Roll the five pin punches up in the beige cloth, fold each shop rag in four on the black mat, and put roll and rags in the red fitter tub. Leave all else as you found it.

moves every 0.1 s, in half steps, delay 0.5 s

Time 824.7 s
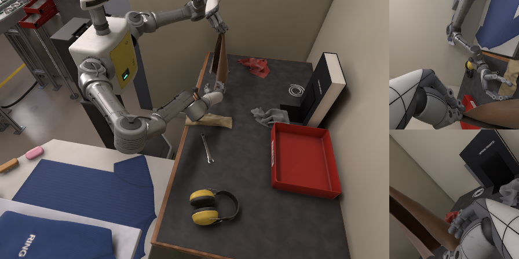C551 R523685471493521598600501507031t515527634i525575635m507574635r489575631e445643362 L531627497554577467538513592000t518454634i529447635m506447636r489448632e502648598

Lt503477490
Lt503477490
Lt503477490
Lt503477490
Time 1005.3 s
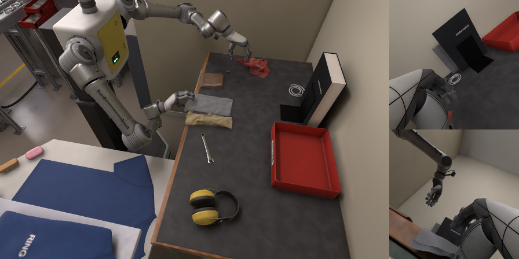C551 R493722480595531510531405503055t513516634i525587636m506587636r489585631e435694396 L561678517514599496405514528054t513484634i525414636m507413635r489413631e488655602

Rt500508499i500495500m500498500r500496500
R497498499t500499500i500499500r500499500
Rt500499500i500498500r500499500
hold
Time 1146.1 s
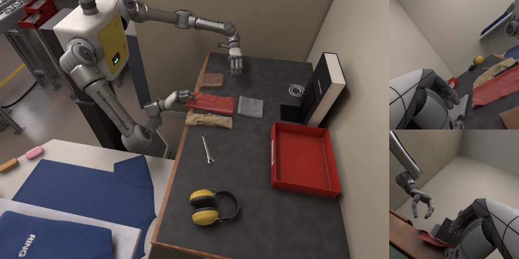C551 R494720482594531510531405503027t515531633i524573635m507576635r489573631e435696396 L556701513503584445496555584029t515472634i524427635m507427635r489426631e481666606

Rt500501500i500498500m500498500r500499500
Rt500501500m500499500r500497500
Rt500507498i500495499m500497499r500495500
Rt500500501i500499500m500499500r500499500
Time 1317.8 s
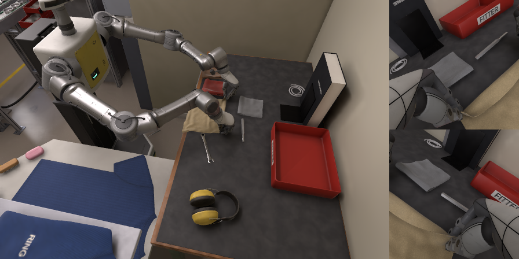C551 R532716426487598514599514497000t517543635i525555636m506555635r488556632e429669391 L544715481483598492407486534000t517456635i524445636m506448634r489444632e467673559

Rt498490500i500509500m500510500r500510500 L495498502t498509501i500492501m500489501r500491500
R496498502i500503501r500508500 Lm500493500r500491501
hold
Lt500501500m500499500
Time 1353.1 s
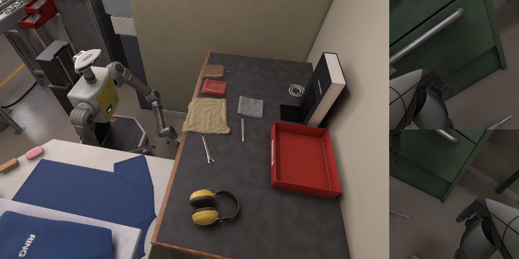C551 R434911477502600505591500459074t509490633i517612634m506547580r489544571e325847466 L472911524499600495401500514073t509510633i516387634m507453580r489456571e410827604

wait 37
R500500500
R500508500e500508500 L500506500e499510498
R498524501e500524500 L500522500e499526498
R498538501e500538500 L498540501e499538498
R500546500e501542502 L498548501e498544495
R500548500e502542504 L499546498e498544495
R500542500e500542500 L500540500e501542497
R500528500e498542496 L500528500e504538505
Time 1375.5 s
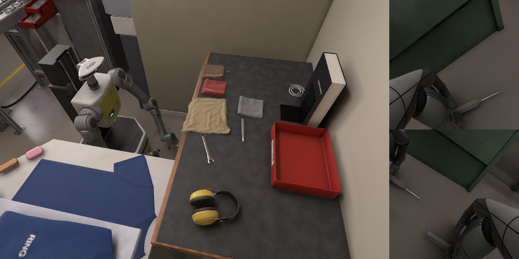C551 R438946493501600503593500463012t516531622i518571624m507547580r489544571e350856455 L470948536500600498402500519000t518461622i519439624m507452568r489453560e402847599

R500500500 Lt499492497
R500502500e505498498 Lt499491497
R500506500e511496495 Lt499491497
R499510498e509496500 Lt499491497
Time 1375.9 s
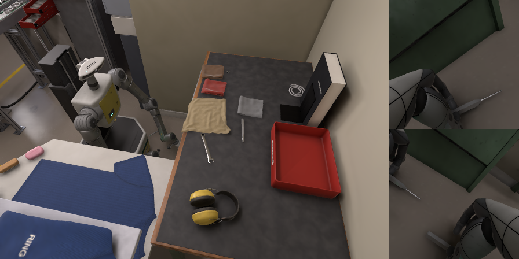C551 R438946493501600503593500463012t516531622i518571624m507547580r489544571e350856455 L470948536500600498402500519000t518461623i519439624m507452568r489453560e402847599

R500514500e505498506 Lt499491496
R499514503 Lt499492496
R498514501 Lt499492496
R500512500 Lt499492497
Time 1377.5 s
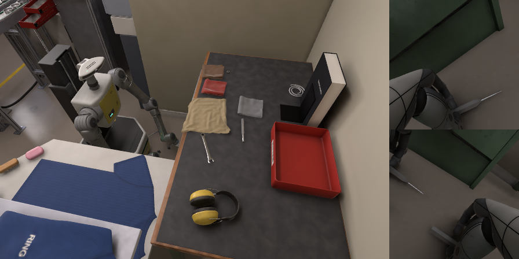C551 R438951493501600503593500463012t516531622i518571624m507547580r489544571e352856457 L470948536500600498402500519000t518461623i519439624m507452568r489453560e402847599

Lt499492497
Lt499492497
Lt499491496
Lt498491496
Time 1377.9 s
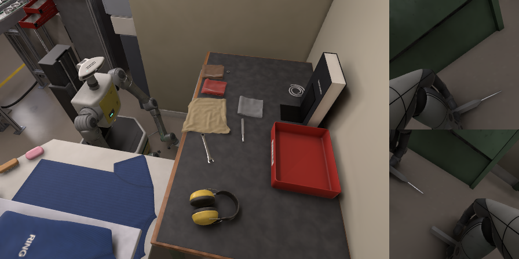C551 R438952493501600503593500463012t516531622i518571624m507547580r489544571e352856457 L470948536500600498402500519000t518461623i519439624m507452568r489453560e402847599

Rt500501500i500499500 Lt498491496
Rt501505500i500496500 Lt498492497
Lt498492497
Rt501505500i500496500 Lt498491496
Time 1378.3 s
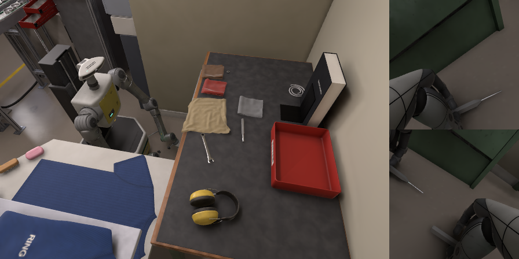C551 R438952493501600503593500463012t516531622i518571624m507547580r489544571e352856458 L470948536500600498402500519000t518461623i519439624m507452568r489453560e402847599

Rt500501500i500496500 Lt498491496
Rt500499500i501496500 Lt498491496
Ri501496500 Lt498492497
Rt500499500i501496500 Lt498492497
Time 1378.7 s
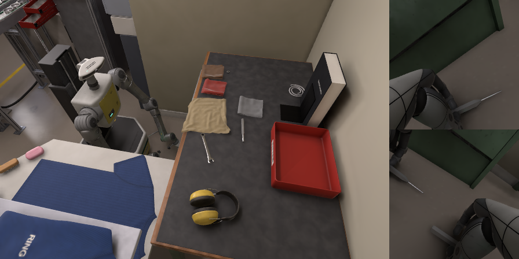C551 R438952493501600503593500463009t517533622i518569624m507547580r489544571e352856458 L470948536500600498402500519000t518461623i519439624m507452568r489453560e402847599

Ri500496500 Lt498491496
Ri500496500 Lt498491496
Ri500496500 Lt498491496
Rt500502499i500499499 Lt498492497
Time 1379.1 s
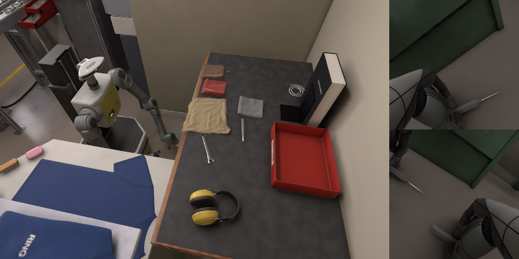C551 R438952493501600503593500463005t517535622i519565624m507547580r489544571e352856458 L470948536500600498402500519000t518461623i519439624m507452568r489453560e402847599

Rt501505499i501497498m500500498r500500498 Lt498492497
Ri501496497m500500496r500500497 Lt498491496
R500500500r500500497 Lt498491496
Rt500504499i500496498m500500497r500500497 Lt498491496
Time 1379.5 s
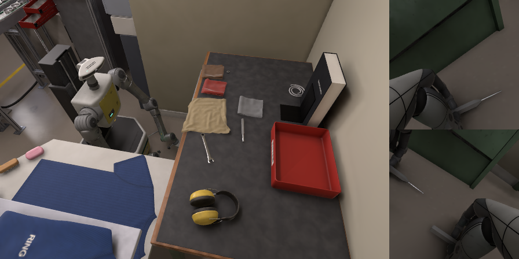C551 R438952493501600503593500463004t517534622i519562624m507547580r489544571e352856457 L470948536500600498402500519000t518461623i519439624m507452568r489453560e402847599

Rt500504499i500496499m500500497r500500497 Lt498492496
Rt500504499m500500497r500500497 Lt498492497
Rt500504499m500500497r500500497 Lt498491497
Rt500504499m500500497r500501497 Lt498491497
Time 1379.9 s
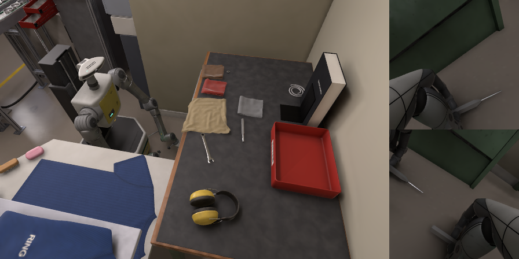C551 R438952493501600503593500463002t517536622i520560623m507548577r489544569e352856458 L470948536500600498402500519000t518461623i519439624m507452568r489453560e402847599

Lt498491496
Rt500504499m500500497r500501498 Lt498491496
Lt498491496
Lt498491496
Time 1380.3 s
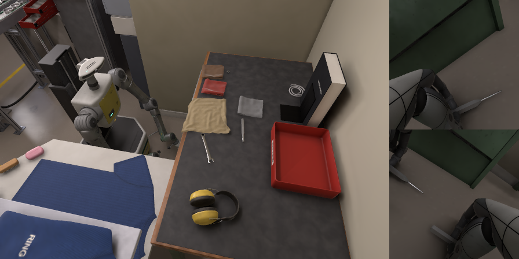C551 R438952493501600503593500463002t517536622i519560623m507548573r489544566e352856458 L470948536500600498402500519000t518461623i519439624m507452568r489453560e402847599

Lt498491496
R500498500 Lt498491496
R500496500 Lt498491496
R500494500 Lt498492496
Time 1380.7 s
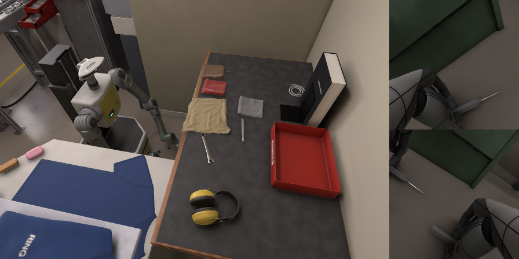C551 R438952493501600503593500463002t517536622i519560623m507548570r489545563e352856458 L470948536500600498402500519000t518461623i519439624m507452568r489453560e402847599

R500490500t500505499r500501500 Lt498492497
R500486500t500505499 Lt498491497
R500484500t500505499 Lt498491497
R498484501t500505498i501496498 Lt498491496
R499484498t500505498 Lt498491496
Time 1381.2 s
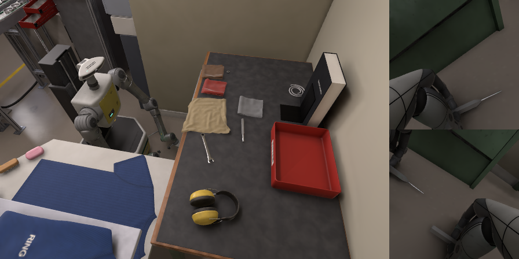C551 R438951493501600503593500463001t517536622i519560623m507548569r489545562e352856457 L470948536500600498402500519000t518461623i519439624m507452568r489453560e402847599

R499484498t500505498 Lt498491496
R500488500 Lt498491496
R501490502 Lt498491496
Lt498491496
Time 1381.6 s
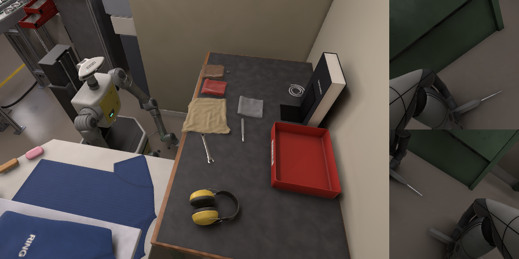C551 R438949493501600503593500463000t517537622i519560623m507548569r489546562e351856456 L470948536500600498402500519000t518461623i519439624m507452568r489453560e402847599

Lt498491496
Lt498491496
Lt498491497
Lt498492497
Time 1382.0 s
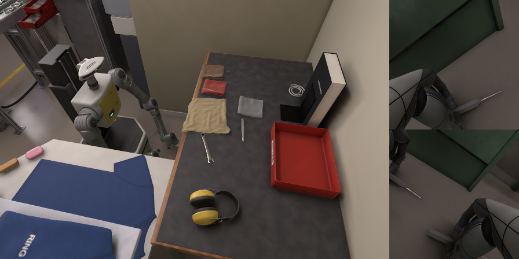C551 R438946493501600503593500463000t517537622i520560623m507548569r489546562e350856454 L470948536500600498402500519000t518461623i519439624m507452568r489453560e402847599

Lt498491496
Lt498491496
Lt498491496
Lt498491496
Lt498491496
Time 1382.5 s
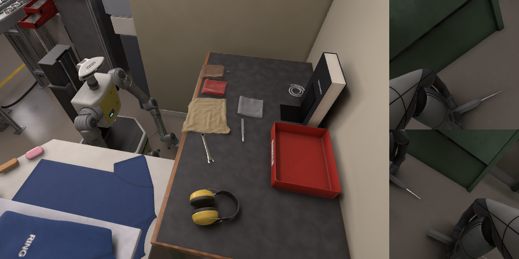C551 R438946493501600503593500463000t517537622i520560623m507548569r489546562e350856454 L470948536500600498402500519000t518461623i519439624m507452568r489453560e402847599

Lt498491496
Lt498491496
Lt498491496
Lt498491497
Lt498492497
Lt498491496
Lt498491496
Lt498491496
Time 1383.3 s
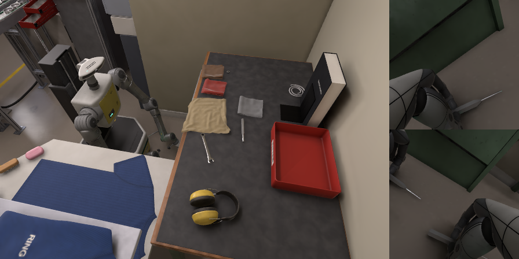C551 R438946493501600503593500463000t517537622i520560623m507548569r489546562e350856454 L470948536500600498402500519000t518461622i519439624m507452568r489453560e402847599

Lt497491496
Lt497491496
Lt497491496
Lt497491496
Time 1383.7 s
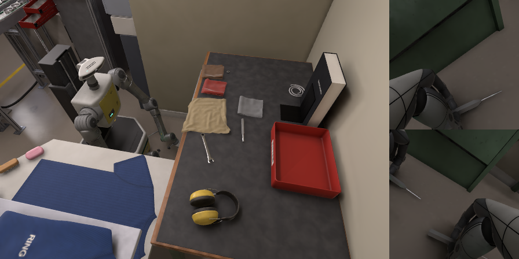C551 R438946493501600503593500463000t517537622i520560623m507548569r489546562e350856454 L470948536500600498402500519000t518461623i519439624m507452568r489453560e402847599

Lt497491496
Lt497491496
Lt497491496
Lt497491496
Lt497491496
Lt497491496
Lt497491496
Lt497491497
Lt497491497
Lt497491496
Lt497491496
Lt497491496
Lt497491496
Lt497491496
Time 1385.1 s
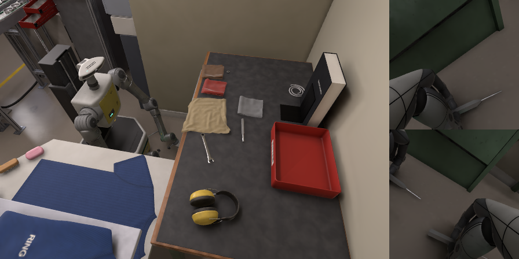C551 R438946493501600503593500463000t517537622i520560623m507548569r489546562e350856454 L470948536500600498402500519000t518461623i519439624m507452568r489453560e402847599

Lt497491496
Lt497491496
Lt497491496
Lt497491496
Lt497491496
Lt497491496
Lt497491496
Lt497491496
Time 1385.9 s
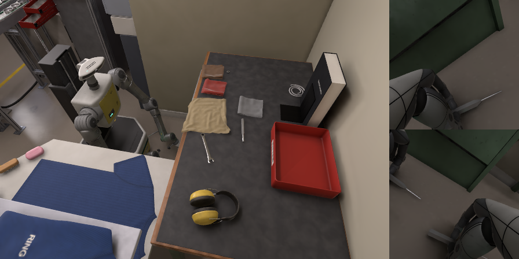C551 R438946493501600503593500463000t517537622i520560623m507548569r489546562e350856454 L470948536500600498402500519000t518461623i519439624m507452568r489453560e402847599

Lt497491496
Lt497491496
Lt497491496
Lt497491496
Lt497491496
Lt497491496
Lt497491497
Lt497491497
Lt497491496
Lt497491496
Lt497491496
Lt497491496
Lt497491496
Lt497491496
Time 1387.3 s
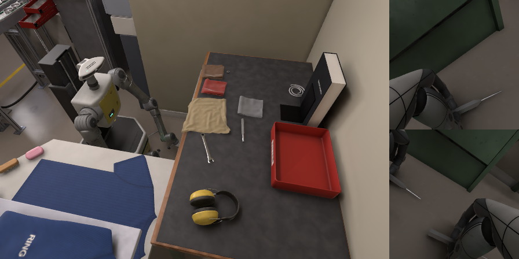C551 R438946493501600503593500463000t517537622i520560623m507548569r489546562e350856454 L470948536500600498402500519000t518461623i519439624m507452568r489453560e402847599

Lt497492496
Lt497492496
Lt497491496
Lt497491497
Lt497491497
Lt497491497
Lt497491496i502507496
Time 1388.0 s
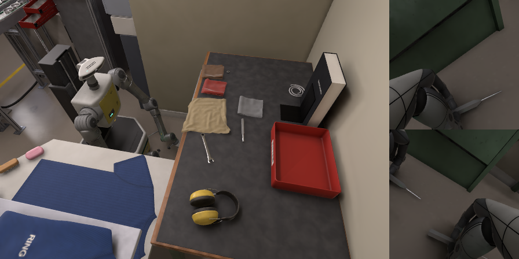C551 R438946493501600503593500463000t517537622i520560623m507548569r489546562e350856454 L470948536500600498402500519000t518461622i519439624m507452568r489453560e402847599

Lt497491496
Lt497491496
Lt497492496
Lt497492497
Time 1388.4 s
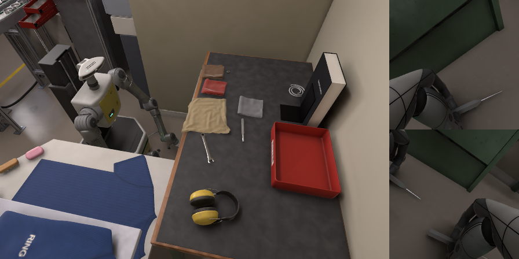C551 R438946493501600503593500463000t517537622i520560623m507548569r489546562e350856454 L470948536500600498402500519000t518461623i519439624m507452568r489453560e402847599

Lt497492497
Lt497492497
Lt497491497
Lt497491497
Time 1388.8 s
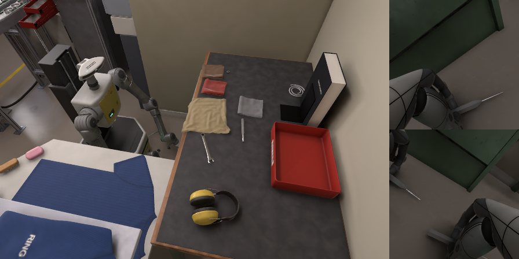C551 R438946493501600503593500463000t517537622i520560623m507548569r489546562e350856454 L470948536500600498402500519000t518461622i520439624m507452568r489453560e402847599

Lt497491497
Lt497492496
Lt497492496
Lt497492496
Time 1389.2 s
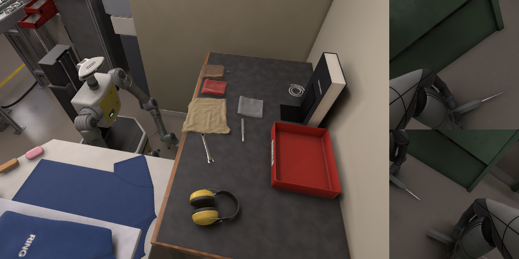C551 R438946493501600503593500463000t517537622i520560623m507548569r489546562e350856454 L470948536500600498402500519000t518461622i520439624m507452568r489453560e402847599

Lt497492497
Lt497491497
Lt497491497
Lt497491496
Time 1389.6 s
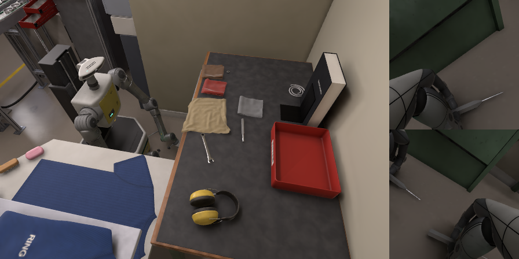C551 R438946493501600503593500463000t517537622i520560623m507548569r489546562e350856454 L470948536500600498402500519000t518460623i520439624m507452568r489453560e402847599

Lt497492496i500507497
Lt497492496
Lt498492497
Lt498491496
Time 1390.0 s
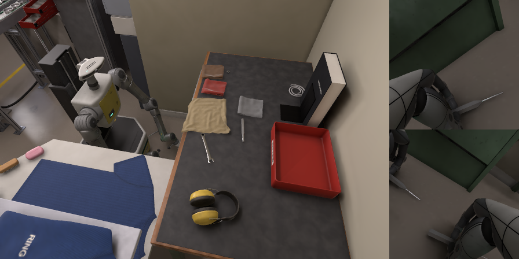C551 R438946493501600503593500463000t517537622i520560623m507548569r489546562e350856454 L470948536500600498402500519000t518461623i520439624m507452568r489453560e402847599

Lt498491496
Lt498491496
Lt498491496
Lt498491496
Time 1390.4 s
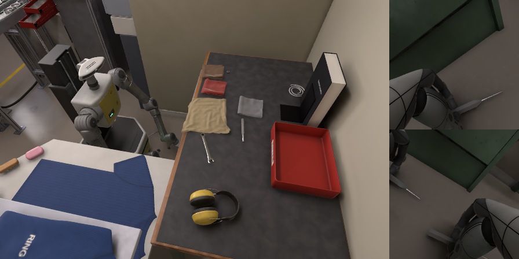C551 R438946493501600503593500463000t517537622i520560623m507548569r489546562e350856454 L470948536500600498402500519000t518461622i519439624m507452568r489453560e402847599

Lt498491496
Lt498491496
Lt498491496
Lt498491496
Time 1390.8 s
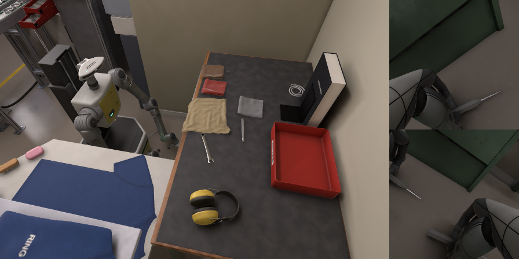C551 R438946493501600503593500463000t517537622i520560623m507548569r489546562e350856454 L470948536500600498402500519000t518461622i519439624m507452568r489453560e402847599

Lt498491496
Lt498491496
Lt498491496
Lt498491496
Lt497491496
Lt497491496
Lt497491496
Lt497491496
Lt497491496
Lt497491496
Lt497491496
Lt497491496
Lt497491496
Lt497491496
Lt497491496
Lt497491496
Lt497491496
Lt497491496
Lt497491496
Lt497491496
Lt497491496
Lt497491496
Lt497491496
Lt497491496
Lt497491496
Lt497491496
Lt497491496
Lt497491496
Lt497491496
Lt497491496
Lt497491496
Lt497491496
Lt497491496
Lt497491496
Lt497491496
Lt497491496
Lt497491496
Lt497491496
Lt497491496
Lt497492497
Lt497493497i501506497
Lt497493497
Lt498493497
Lt498493497i501505497
Lt498494497
Lt498494498
Lt498494498i501505498
Lt498494498
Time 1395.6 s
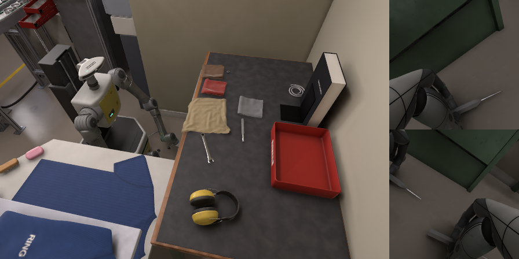C551 R438946493501600503593500463000t517537622i520560623m507548569r489546562e350856454 L470948536500600498402500519000t518461622i519439624m507452568r489453560e402847599

Lt498494497
Lt498494498
Lt498494498
Lt498494498
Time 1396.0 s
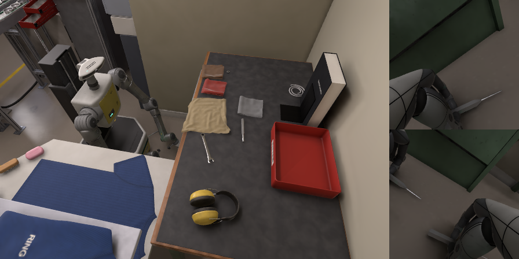C551 R438946493501600503593500463000t517537622i520560623m507548569r489546562e350856454 L470948536500600498402500519000t518461622i519439623m507452568r489453560e402847599

Lt498494498m500500501
Lt498494498
Lt498494498
R500496500 Lt498494497
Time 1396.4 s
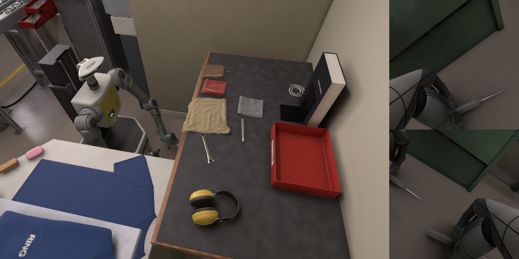C551 R438946493501600503593500463000t517537622i520560623m507548569r489546562e350856454 L470948536500600498402500519000t518461622i519439624m507452568r489453560e402847599

L500496500t498494497
R500496500 Lt498494497
R500496500 L500494500t498494498
R500494500 Lt498494498
R500494500e502492499 L500494500t498494498e500494496
R500494500e503490501 Lt498494498e499492494
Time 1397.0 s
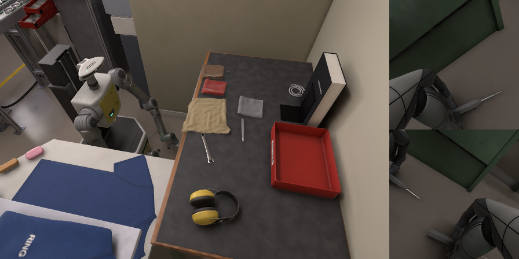C551 R438946493501600503593500463000t517537622i520560623m507548569r489546562e350856454 L470948536500600498402500519000t518461622i519439624m507452569r489453560e402847599

R500494500e503492501 L500494500t498494497
R500494500e500496500 L498494501t498494497
R500494500e500496500 L500492500t498494497
R498492501e500494500 L500492500t498494498
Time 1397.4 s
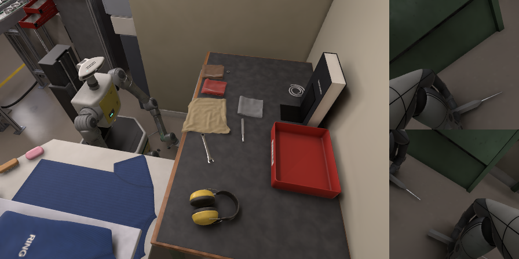C551 R438945493501600503593500463000t517537622i520560623m507548569r489546562e350855454 L470947536500600498402500519000t518461623i519439624m507452569r489453560e402846599

R500492500e500494500 L500490500t498494498
R500492500e501494502 L500492500t498494498
R500492500e501494502 L500492500t498494498
R500490500e500492500 L500490500t498494498
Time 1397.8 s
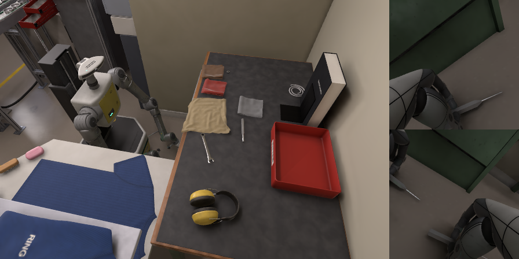C551 R438944493501600503593500463000t517537622i520560623m507548569r489546562e351854454 L470947536500600498402500519000t518461622i519439624m507452569r489453560e402845599

R500490500e500492500 L500490500t498494497
R500490500e500492500 L500490500t498494497
R500490500e501492502 L500490500t498494497
R500490500e501492502 L498490501t498494498
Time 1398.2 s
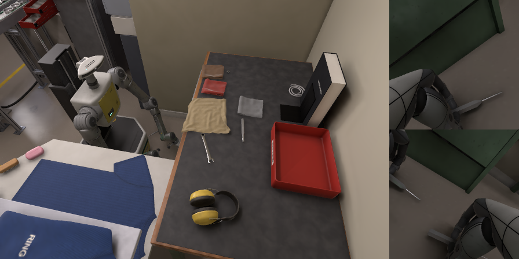C551 R438943493501600503593500463000t517537622i520560623m507548569r489546562e351853454 L470945536500600498402500519000t518461622i519439624m507452569r489453560e402844599

R500490500e500492500 L498488501t498494498
R500490500e502492499 L500488500t498494498
R500490500e502490499 L500488500t498494497
R500488500e501490502 L500490500t498494497
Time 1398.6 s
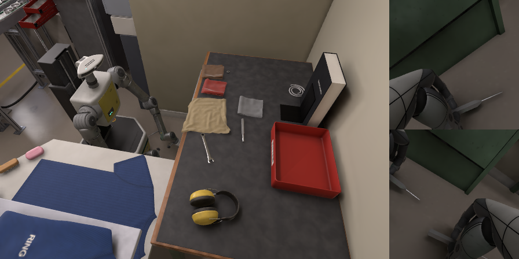C551 R438941493501600503593500463000t517537622i520560623m507548569r489546562e350851454 L470944536500600498402500519000t518461622i519439624m507452569r489453560e402842599

R500488500e501490502 L500490500t498494497
R498488501e500490500 L500488500t498494498
R500488500e500490500 L500486500t498494498
R500488500e500490500 L500486500t498494498
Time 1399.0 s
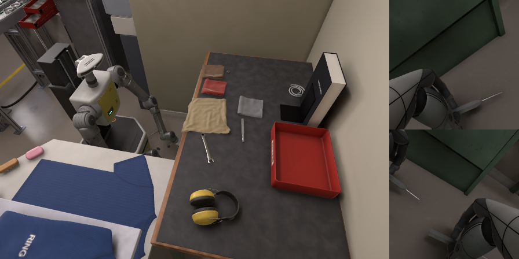C551 R438940493501600503593500463000t517537622i520560623m507548569r489546562e351849454 L470942536500600498402500519000t518461622i519439624m507452569r489453560e402840599

R500488500e501490502 L500488500t498494498
R500488500e501488502 L500488500t498494498
R500488500e500488500 L500486500t498494497
R500486500e500490500 L500486500t498494497
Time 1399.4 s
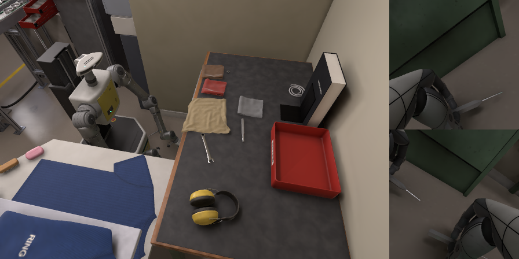C551 R438938493501600503593500463000t517537622i520560623m507548569r489546562e351847454 L470940536500600498402500519000t518461622i519439624m507452569r489453560e402838599

R500486500e500490500 L498488501t498494497
R500488500e500488500 L498486501t498494498
R500488500e502488499 L500486500t498494498
R500486500e500488500 L500488500t498494498
